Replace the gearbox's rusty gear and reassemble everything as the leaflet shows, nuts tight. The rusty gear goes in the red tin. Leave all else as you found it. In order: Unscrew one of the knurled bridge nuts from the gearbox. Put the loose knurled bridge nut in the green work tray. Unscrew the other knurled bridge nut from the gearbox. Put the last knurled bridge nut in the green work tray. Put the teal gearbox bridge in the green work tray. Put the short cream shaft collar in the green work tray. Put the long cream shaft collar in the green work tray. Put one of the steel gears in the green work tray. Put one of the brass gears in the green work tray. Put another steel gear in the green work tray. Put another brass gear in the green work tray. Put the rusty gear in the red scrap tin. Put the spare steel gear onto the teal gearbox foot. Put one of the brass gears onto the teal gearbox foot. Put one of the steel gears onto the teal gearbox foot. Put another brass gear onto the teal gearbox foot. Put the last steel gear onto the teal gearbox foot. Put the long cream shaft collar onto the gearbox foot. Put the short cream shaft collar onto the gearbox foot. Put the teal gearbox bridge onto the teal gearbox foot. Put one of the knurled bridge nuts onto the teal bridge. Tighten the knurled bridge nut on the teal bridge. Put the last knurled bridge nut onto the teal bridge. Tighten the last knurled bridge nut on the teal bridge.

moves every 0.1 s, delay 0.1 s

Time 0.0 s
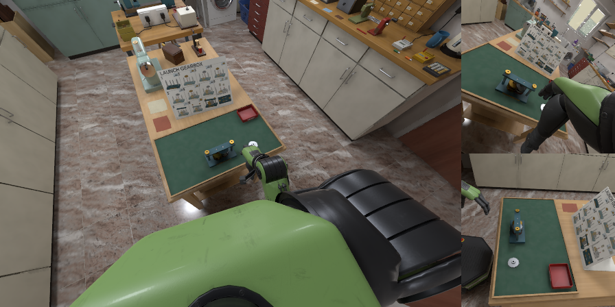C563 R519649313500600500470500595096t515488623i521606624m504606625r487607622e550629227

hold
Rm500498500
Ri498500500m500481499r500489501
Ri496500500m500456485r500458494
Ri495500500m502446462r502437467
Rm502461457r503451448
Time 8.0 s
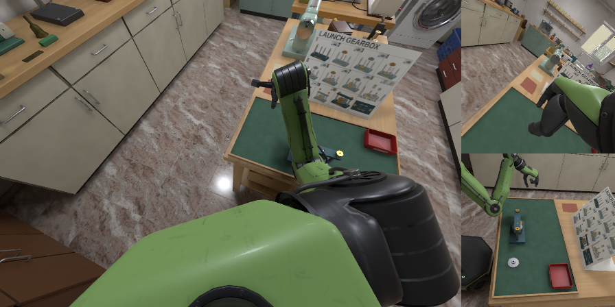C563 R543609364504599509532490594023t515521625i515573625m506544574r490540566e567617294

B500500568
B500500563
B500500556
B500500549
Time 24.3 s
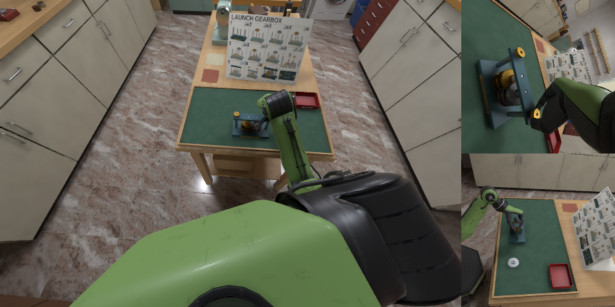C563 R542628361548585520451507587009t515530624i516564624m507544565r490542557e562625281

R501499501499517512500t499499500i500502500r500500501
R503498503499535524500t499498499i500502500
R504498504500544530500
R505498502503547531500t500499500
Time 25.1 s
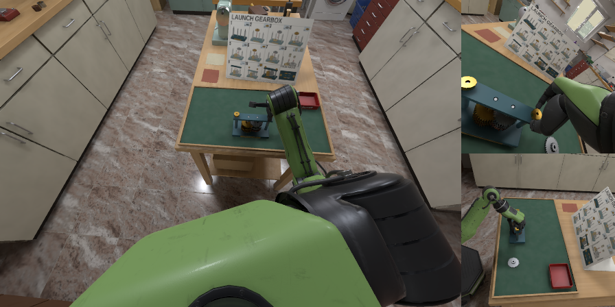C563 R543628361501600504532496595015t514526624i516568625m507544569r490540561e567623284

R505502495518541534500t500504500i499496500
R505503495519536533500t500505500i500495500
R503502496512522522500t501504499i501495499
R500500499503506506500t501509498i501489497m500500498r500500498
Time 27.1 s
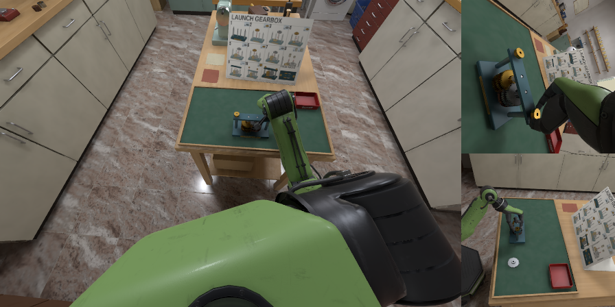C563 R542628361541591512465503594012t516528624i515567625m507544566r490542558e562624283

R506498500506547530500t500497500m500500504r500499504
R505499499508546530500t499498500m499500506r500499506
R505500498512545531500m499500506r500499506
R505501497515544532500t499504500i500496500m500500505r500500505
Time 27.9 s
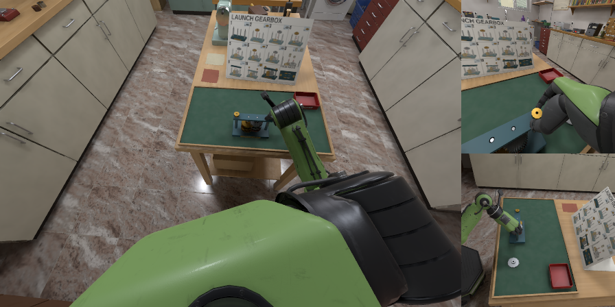C563 R543628361465586536580507560012t515528624i515567625m506543574r490541566e575623274

Rt501509497i501489497m500500497r500500497
Rt501515496i502484495
R500500500m500500497r500500497
Rt501513496i502484495m500500497r500500497
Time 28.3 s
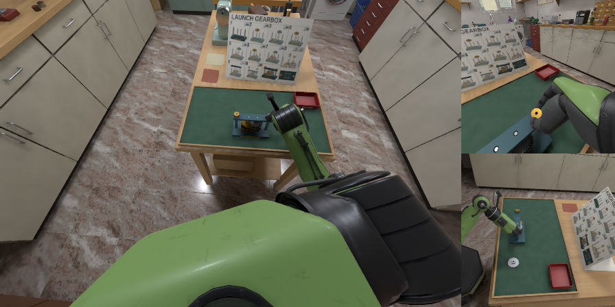C563 R543628360462582542583511555008t516531623i515565625m506544571r490541564e577623272

R499500500499498497500m500500497r500500497
R498499502491486485500m500500497r500500497
R496497504484472472500m500500497r500501497
R495497505482462467500
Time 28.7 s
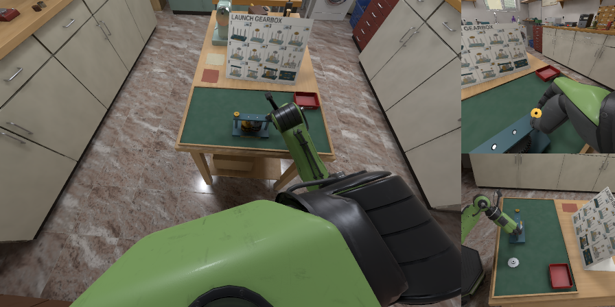C563 R543628361466587535579506561008t516531623i515564625m506544568r490541560e575623275

R495498505484458467500m500500497r500501498
R494499503487455469500
R494500501490454469500t500513496m500501498r500501498
R494501500493453469500
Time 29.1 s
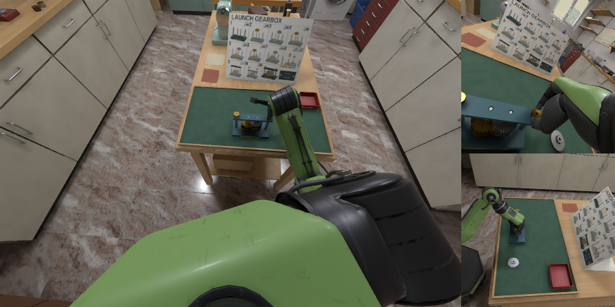C563 R543628361501600504532496595008t516531623i515564625m507544564r490542557e566623284

R494501499496453469500
R495502497498453469500
R496502496500457471500t500511497i502489497
R497502497501473481500t500504499i501496499
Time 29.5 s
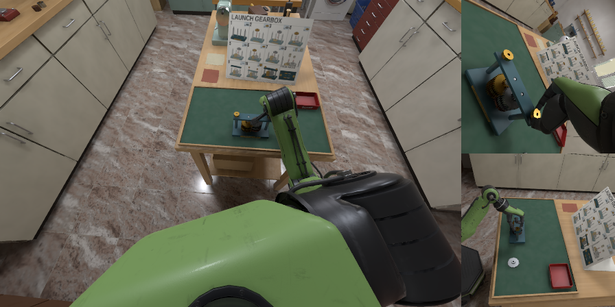C563 R542628361541590512464504593008t516531623i515564625m507545563r490543556e562624283

R498501499501493495500t500499500i500501500
R501499502499517512500t500498500i500502500
R503498503498535524500t500498500i500503500
R504498503500544530500t500498500
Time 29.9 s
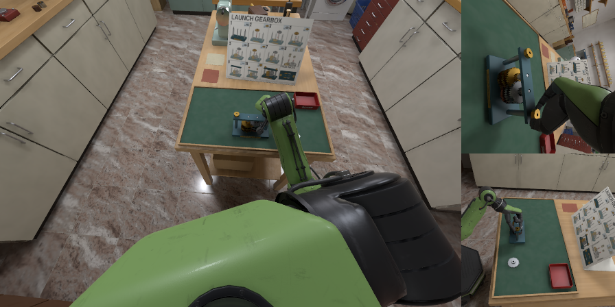C563 R542628361547586519452507588011t516529624i515566625m507545563r490543556e562625281

R505498502503547531500i500501500
R506498501506547530500t500498500i500501500m500499504r500499503
R505499499509546530500t500497500i500501500m500499507r500498506
R505500497512545531500i500502500m500499507r500498506
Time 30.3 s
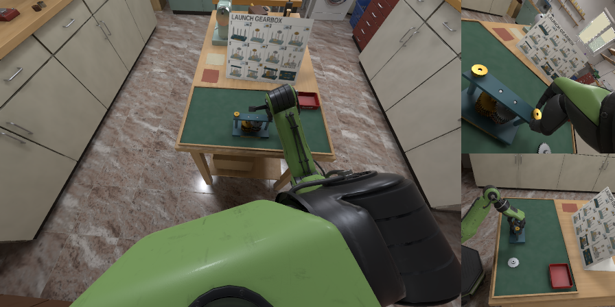C563 R542627361511599502516497599014t516527624i515568625m507544564r490542557e565623285

R505501496514544532500t499503501i500497501m500500507r500499507
R505502496517541534500t500503501
R505502495519536533500t500504500i500495500
R503501496513522522500
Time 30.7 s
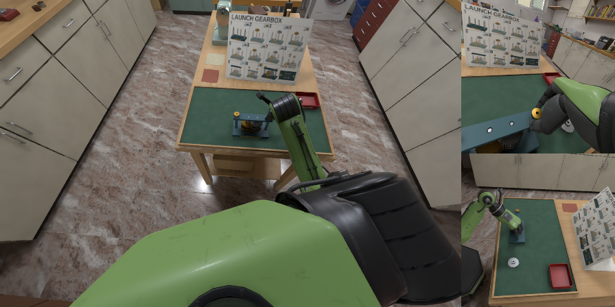C563 R543628361472592526572502569013t515527624i515567626m507543573r490540565e573623277

R500500499503506506500t500507498i501492497m500500499r500500499
R497499503492487486500t501512497i502486496m500500497r500500497
R496497505484471472500t501515496i502483495
R495497505482462467500m500500497r500500497
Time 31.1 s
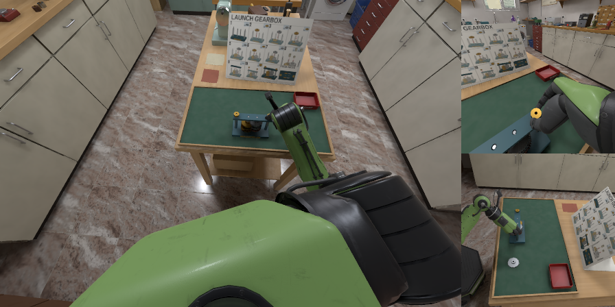C563 R543628361466587536579506561009t515531624i515565625m507544573r490540565e575623275

R495498505483458467500t501514496i503483495m500500497r500500497
R494499503487455468500m500500497
R494499501490454469500m500500497r500500497
R494500500493453470500m500500497
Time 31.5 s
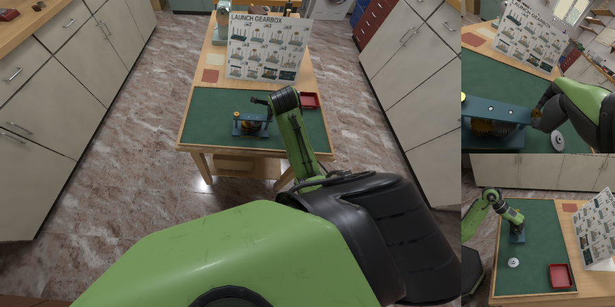C563 R543628361501600504531496595008t515531624i515564625m507544569r490540561e567623284

R494501499495453469500m500500497r500501497
R494502497498453469500
R495502496501457471500t501511497i501488497m500500498
R497502497501473481500t500504499i500496499m500500501r500499501
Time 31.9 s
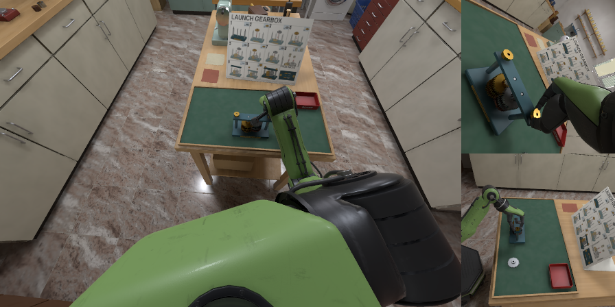C563 R542628361541590512464504593008t515531624i516564625m507544565r490541557e562624283

R499501499500493495500t499500500i500501500
R501499501499517512500t499498500i500502500
R503498503499535524500t499497500i500503500
R504498504500544530500t500496500i501504500
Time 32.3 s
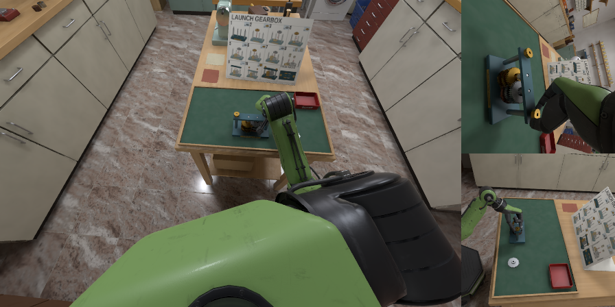C563 R542628361547586519452507588011t515529624i515566626m507544566r490540558e562625281

R505498502503547531500t500496500i500503500m500499503r500500504
R505498500506547530500m499500506r500500505
R505499499508546530500m499500506r500500505
R505500498512545531500t500499500m500501504r500500504
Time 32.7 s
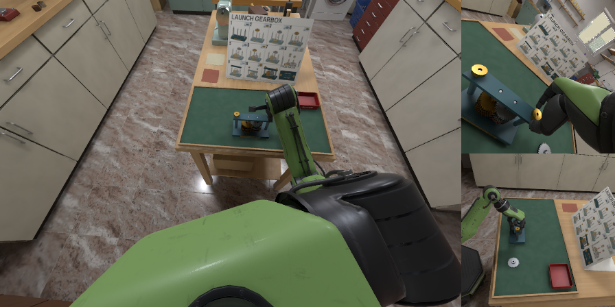C563 R542628361511599502516497599017t515525624i515569626m507543569r490540562e565623285

R506501497515544532500t500505500i500495500m500500503r500500503
R505502495518541534500i500494500
R504502494518536533500t500505500i500494500
R503501496512522522500i500496499
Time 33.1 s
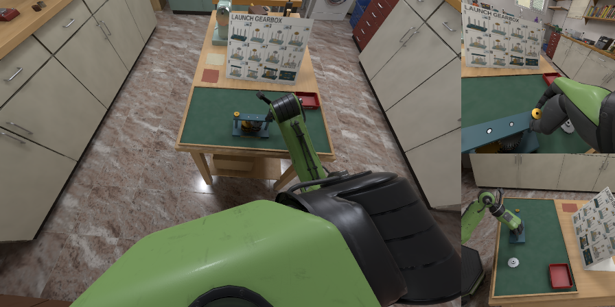C563 R543628361472592527572502569012t515528624i515566626m506543574r490540566e573623277

R501500499503506506500t500506498i501491497m500500498r500500498
R497499503492487486500t501512496i502485495m500500497r500500497
R496497505484471472500t500507498i501491498m500500497r500500497
R495497505482462467500i501492498m500500497r500500497
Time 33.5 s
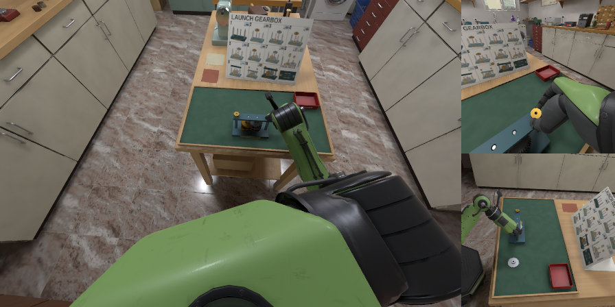C563 R543628361466587536579506561009t515530624i515565625m506543572r490540564e575623275

R495498504484458467500t500504499i501493498m500500497r500500497
R495499502487455469500t500505499m500500497r500500497
R494500501490454469500t500506498i501492498m500500497r500500497
R494501500493453470500m500500497r500501497
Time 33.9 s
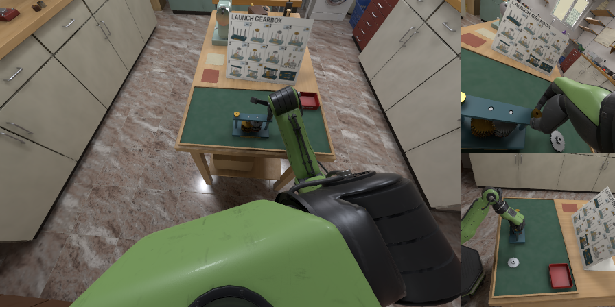C563 R543628361501600504532496595009t516530624i515565625m506543569r490540560e567623284

R494501498495453469500m500500497
R495502497498453469500t500508498i502492498m500500497r500501498
R496502496501457470500t499507498i501493498
R497501497501473481500t499502500i500498500m500500501r500500501
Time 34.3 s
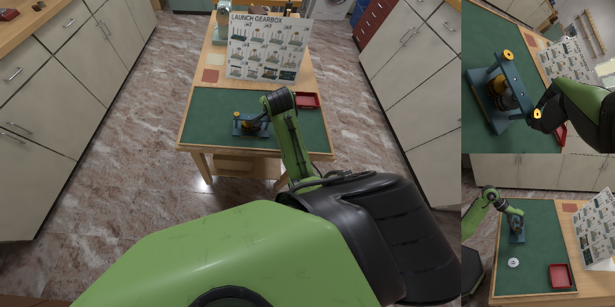C563 R542628361541590512464504593009t516530624i515564625m507543565r490541557e562624283

R498501499500493495500t500499500i500501500
R501499502499517512500t500498500i500502500m500500502
R503498503499535524500t500497500i500503500
R504498503500544530500t500497500
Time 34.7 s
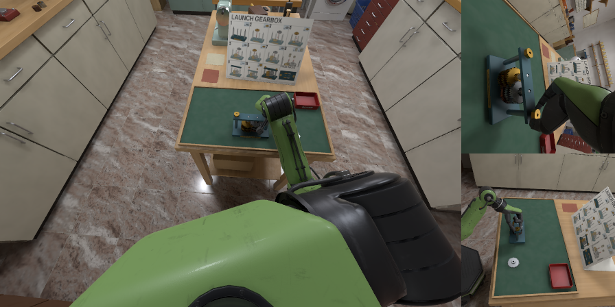C563 R542628361547586519452507587011t516529624i515566625m507543566r490541558e562625281

R504498502503547531500i500502500m500500502r500499501
R506498501506547530500t499498500i500502500m500500505r500499504
R506499499508546530500r500499506
R505500497511545531500t499498501m500500505r500500505
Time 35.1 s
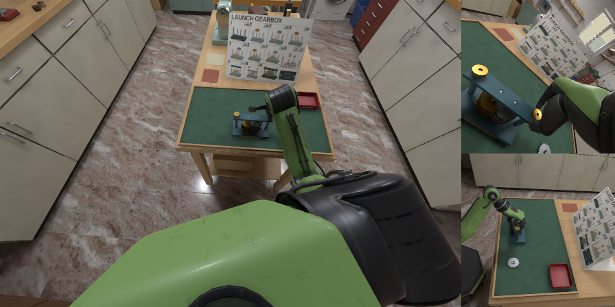C563 R542627361511599502516497599015t516526624i515569625m507543568r490540560e565623285

R505501496515544532500t500503501i500495500m500500504r500500504
R505502495518541534500t500504500
R505502495519536533500t500506500i500494500
R503501497512522522500t500504499i501495499
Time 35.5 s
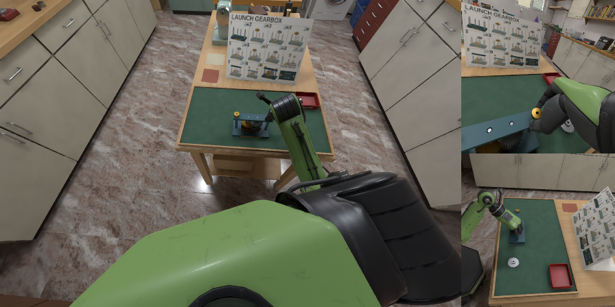C563 R543628361472592527572502569013t515527625i515567626m507543574r490540566e573623277

Rt500509498i501490497m500500498r500500498
Rt501514496i502485495m500500497r500500497
Rt501515495i502484494m500500497r500500497
Rt502516495i503483495m500500497r500500497
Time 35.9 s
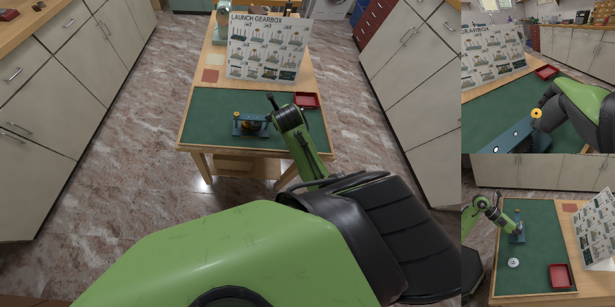C563 R543628360462582542583511555008t515531624i515565625m507543572r490540564e577623272

Rm500500497r500500497
R499499500499498498500m500500497r500500497
R497498502492486485500m500500497r500500497
R496497505484472472500
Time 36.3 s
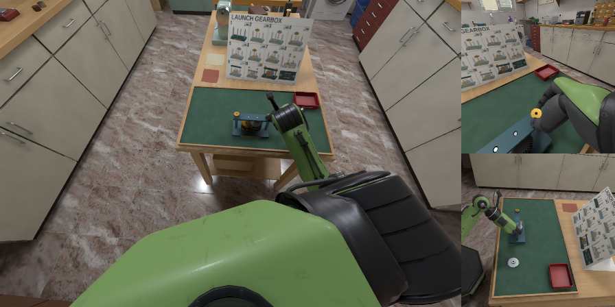C563 R543628361462583541583510555008t515531624i516564625m507543569r490540560e577623273

R495497505482462467500m500500497r500501498
R494498504484458467500
R494499503487455468500
R494499501490454469500m500501498r500501499
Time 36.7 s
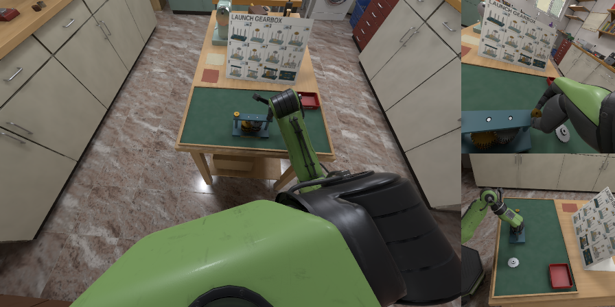C563 R543627361491599509547497588007t515532624i516564625m507543565r490541558e568622283

R494500500493453469500
R494501499495453469500
R495502497498453469500t502516495m500501499r500501499
R495502496501457471500t501512497i501488497
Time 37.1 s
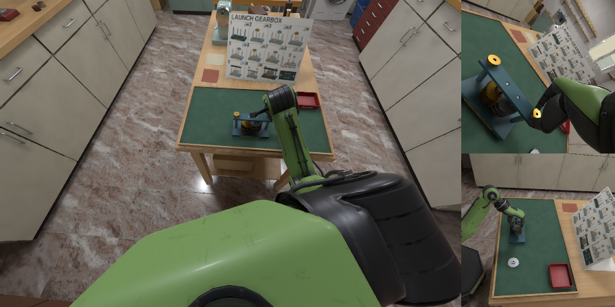C563 R542627361532594506480501598008t515531624i516564625m507544563r490542557e563624284

R497502497501473481500t500504499i500496499
R499501499500493495500t499499500i500501500m500499501r500499501
R501499502499517512500t499498500i501502500
R502498503499535524500t499497500i501503500
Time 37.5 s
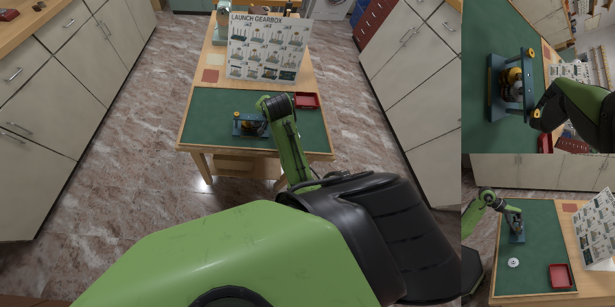C563 R542627361551583524445510583010t516530624i515565626m507545563r490543556e562626280

R504498503500544530500t500496500i501504500
R505498502503547531500t500496500i500503500m500499505r500499504
R506498501506547530500i499502500m500499507r500499505
R505499499508546530500m499499507r500499506
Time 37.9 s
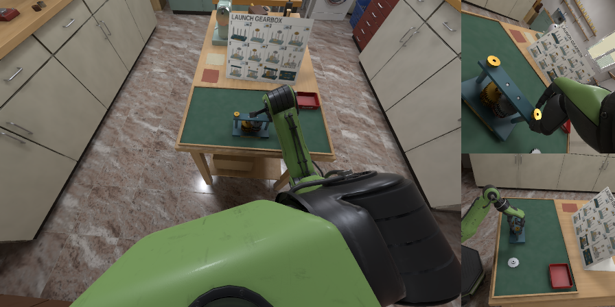C563 R542627361521598502499498600016t515525624i516569626m507544565r490541558e564623285

R505500497511545531500m499500505r500499505
R505501496514544532500t500505500i500495500m499501504r500500504
R505502495518541533500i500494500m500501503
R505502495519536533500t500505500i500494500
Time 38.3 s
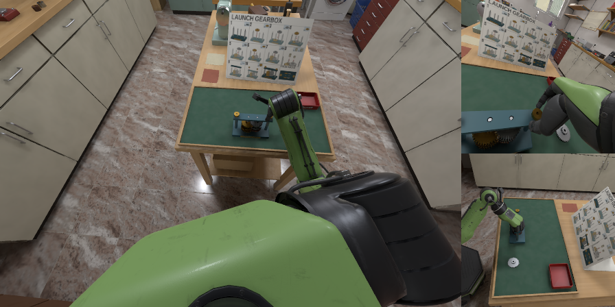C563 R543627361481597516561499579016t515525624i515569626m506543573r490540565e570623281

R503501497513522522500t500501500i500496499
R500500499504506506500t500506498i501491497m500500498r500500498
R497499503492487486500t501511497i502487496m500500497r500500497
R496498505484472472500t501512496i502486495m500500497r500500497
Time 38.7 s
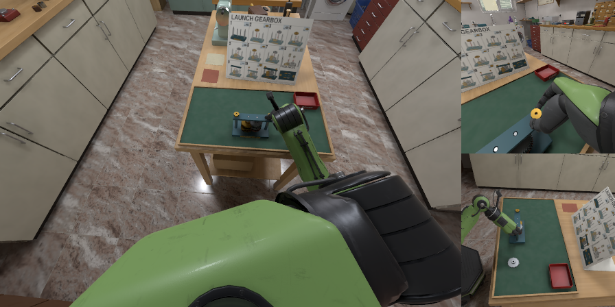C563 R543628361462583542583510556010t515529624i515565626m506544574r490541565e577623273

R495497505482462467500t500513496i502485495m500500497r500500497
R495498504483458467500t500510497i502488496m500500497r500500497
R495499502487455468500t499505499i501493499m500500497r500500497
R495499501490454469500i501494499m500500497r500500497
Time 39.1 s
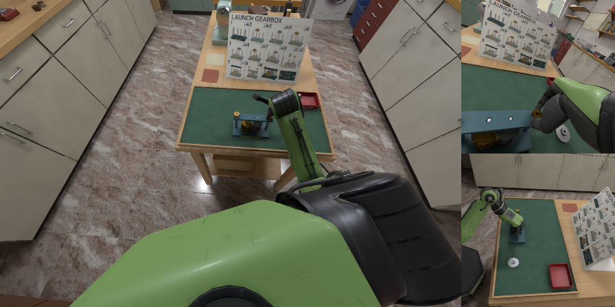C563 R543627361491599509547497588008t516531624i515564625m506544570r490541561e568622283

R495500499493453470500t499507498i501492498m500500497r500501497
R495502498495453469500t499509498i501490497m500500497
R495502497498453469500t500511497i502488496m500500497r500501498
R495502496501457471500t500508497i502491497
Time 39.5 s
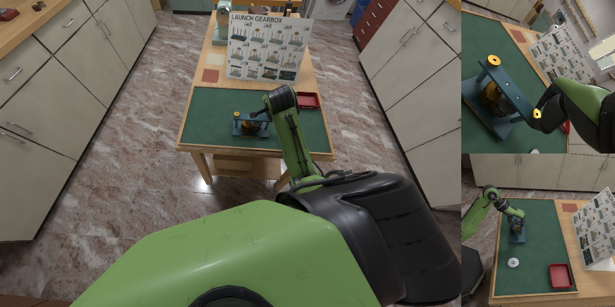C563 R542627361532594506480500598009t516530624i515564625m507544566r490541558e563624284

R497502497501473481500t500503499i501497499m500500501r500500501
R499501499500493495500t500499500i500501500
R501499502499517512500t499498500i499502500m500500502
R503498503499535524500t499497500i500503500
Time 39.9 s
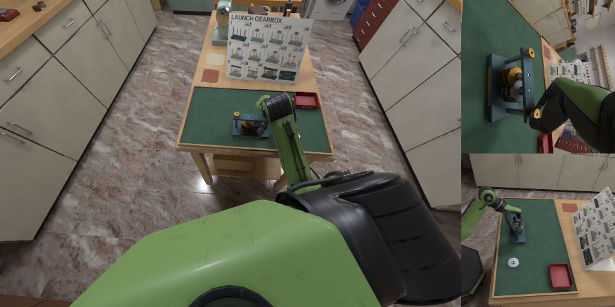C563 R542627361551583524445510583010t517529624i516565625m507544565r490542558e562626280

R504498503500544530500t500497500i500503500
R504498502503547531500t500497500i500503500m500500501r500499501
R505498501506547530500m500500504r500499504
R506499499508546530500t499498500m500500506r500499506
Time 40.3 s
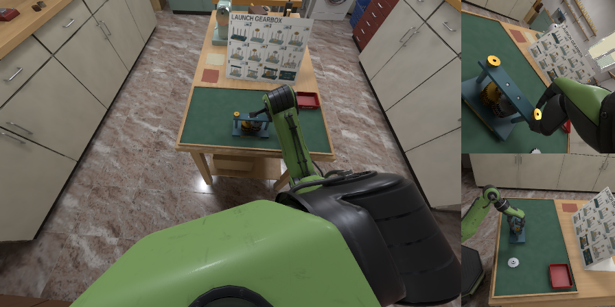C563 R542627361521598502499498600015t516526624i515569625m507544567r490541558e564623285

R506500497512545531500m500500502r500499505
R505501496515544532500t499503501i500497501m500500504r500500504
R505502495518541534500
R504502495518536533500t500504500i500495500
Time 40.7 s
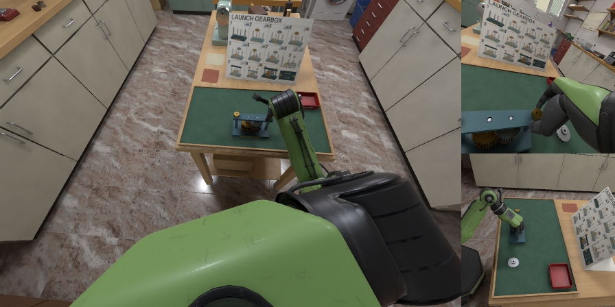C563 R543627361481597517561498579017t515525624i515569625m507543571r490540565e570623280

R503501497512522522500i500496499
R501500500504506506500t500506499i501491498m500500499r500500499
R498499503492487486500t501512497i502486496m500500497r500500497
R496497505484472472500t501515495i502483494
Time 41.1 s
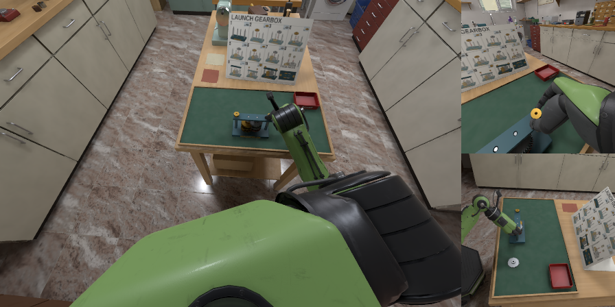C563 R543628361462583542583510555010t515529624i515565625m507543574r490540566e577623273

R494497505482462467500m500500497r500500497
R494498504484458467500t501515496i503483495m500500497r500500497
R494499503487455468500m500500497
R494499501490454469500m500500497r500500497
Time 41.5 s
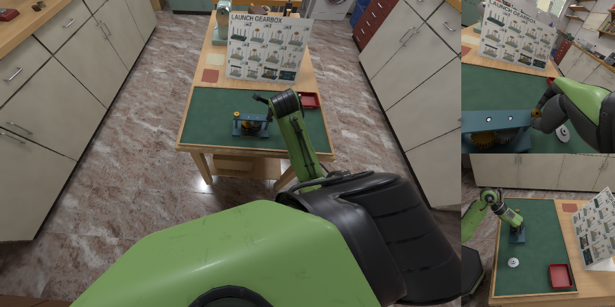C563 R543627361491599509547497588008t515531623i515564625m507544570r490541561e568623283

R494500500493453469500m500500497
R494502499495453469500t501514496m500500497r500501497
R495502497498454469500t501513496i502486495m500500497
R495502496501457471500t501509497i501491497
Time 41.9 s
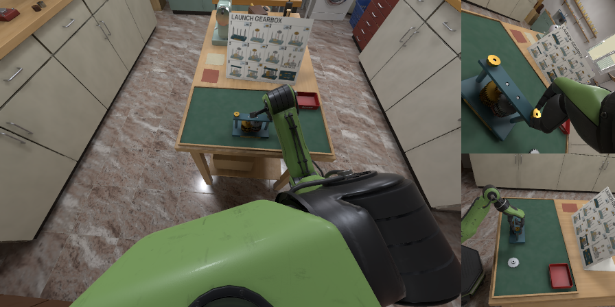C563 R542627361532594506480500598008t515530624i516563625m507544566r490541558e563624284

R497502497501473481500t500503499i500497499m500500501r500499501
R499501499500493495500t499500500i500501500
R501499501499517512500t499498500i500502500m500500502
R503498503499535524500t499497500i500503500
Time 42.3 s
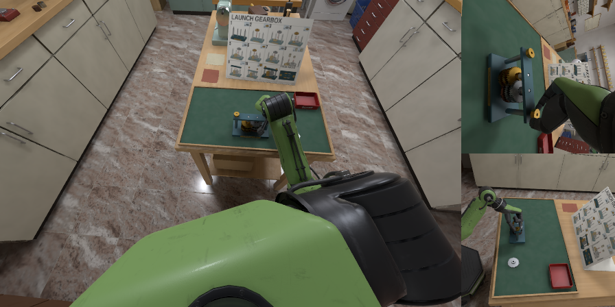C563 R542627361551583524445510583010t516529624i515565625m507544565r490541558e562626280

R504498503500544530500t500496500i500503500
R505498502503547531500t500496500i500504500m500500502r500500504
R505498501506547530500m499501504r500500505
R505499499508546530500i500501500m499500506r500500505
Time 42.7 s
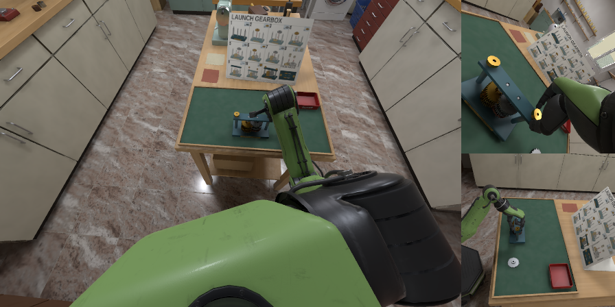C563 R542627361521598502499498600016t515525624i515569625m507544567r490540559e564623285

R505500497511545531500m500500505r500500504
R506501496514544532500t500505500i500496500m500500504r500500503
R505502495518541533500
R505502495519536533500i500495500
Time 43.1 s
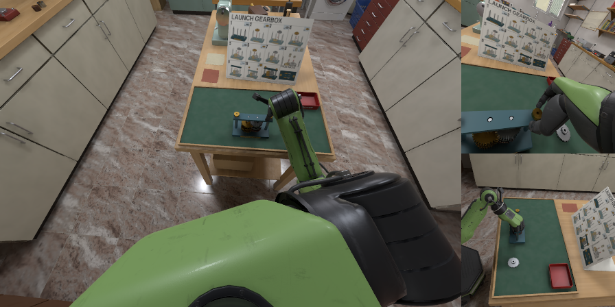C563 R543627361481597516562499579016t515525624i515569625m506544573r490540565e570623281

R503501497513522522500t499500500i500499500
Rt500504499i500495499m500500499r500500499
Rt501510497i501489497m500500497r500500497
Rt502515495i503484495
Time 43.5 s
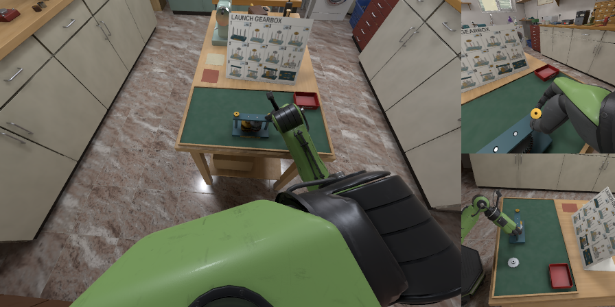C563 R543627361462582543583511555011t515529624i515566625m506544574r490540566e577623272

R500500500i503485495m500500497r500500497
Rt501514496i502484495m500500497r500500497
Rm500500497r500500497
Rt502515496m500500497r500500497
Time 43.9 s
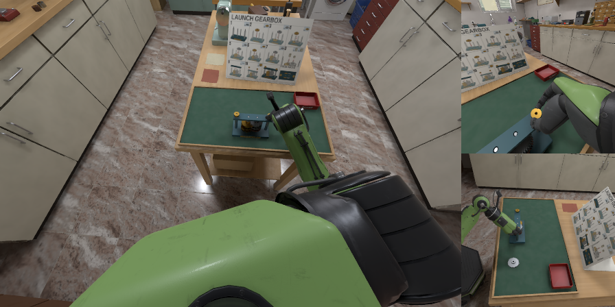C563 R543628361462582542583510555008t515531623i516564625m506544570r490540562e577623272

R498499501495493492500m500500497r500501497
R497497503487479478500
R495497505482466469500m500500497r500501498
R494497505483459467500
